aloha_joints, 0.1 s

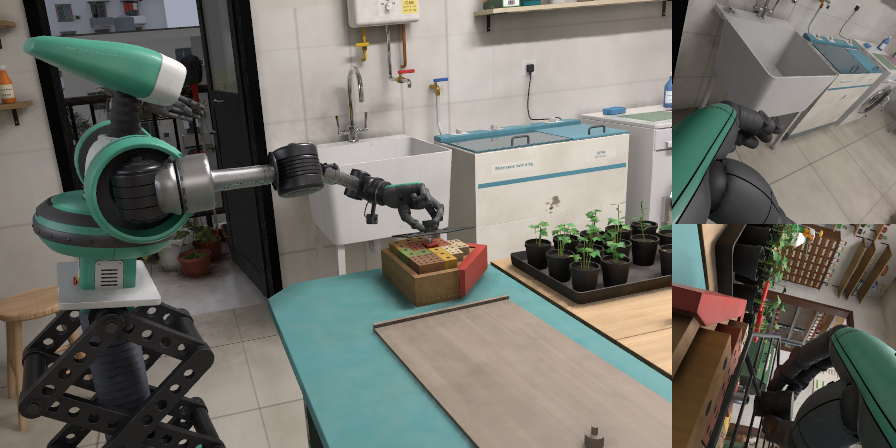R joints 102 7 -114 58 32 -103 46, 668 -212 915, -13 -91 -40, 96 -21 17, 17, tips 15 29 124, 23 60 125, 5 62 125, -10 43 56, -22 42 51. L joints 5 50 84 131 78 -102 79, 323 486 1175, 76 -47 -45, -50 -87 7, 96, tips 15 12 123, 21 -106 124, 4 -106 125, -13 -107 122, -28 -104 102. Torso joints 187. Base. Camera -53 -1352 1324, 38 88 -28, 90 -42 -8
[0.080, 0.872, 1.464, 2.279, 1.356, -1.787, 1.380, 1.00, 0.015, 0.012, 0.123, 0.021, -0.106, 0.124, 0.004, -0.106, 0.125, -0.013, -0.107, 0.122, -0.028, -0.104, 0.102, 1.782, 0.127, -1.987, 1.008, 0.567, -1.800, 0.804, 0.17, 0.015, 0.029, 0.124, 0.023, 0.060, 0.125, 0.005, 0.062, 0.125, -0.010, 0.043, 0.056, -0.022, 0.042, 0.051, 0.187, 0.000, 0.000, 0.000]

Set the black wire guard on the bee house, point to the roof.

[0.080, 0.871, 1.464, 2.279, 1.357, -1.787, 1.380, 1.00, 0.015, 0.012, 0.123, 0.021, -0.106, 0.124, 0.004, -0.106, 0.125, -0.013, -0.107, 0.122, -0.028, -0.104, 0.102, 1.767, 0.120, -1.989, 0.995, 0.560, -1.792, 0.812, 0.02, 0.016, 0.047, 0.118, 0.022, 0.053, 0.123, 0.005, 0.051, 0.121, -0.010, 0.043, 0.055, -0.022, 0.042, 0.051, 0.187, 0.000, 0.000, 0.000]
